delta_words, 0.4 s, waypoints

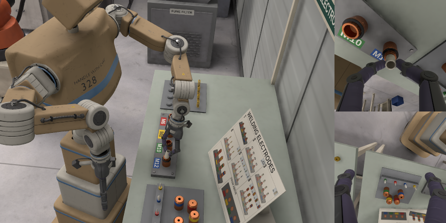R -168 970 724, 0 100 0, -12 0 99, 126, tips 0 -74 146, 0 74 147. L 45 1149 1049, -18 97 -14, 61 -1 -80, 15, tips 0 17 146, 0 -14 146. Base. Camera 1245, 2 66 75, 100 -4 0

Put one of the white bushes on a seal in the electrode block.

R right 0 tipaway 0i500500500 L left 5 down 4 near 4 tipaway 5 tipright 7 close 14t500491497i500512496 B500500500
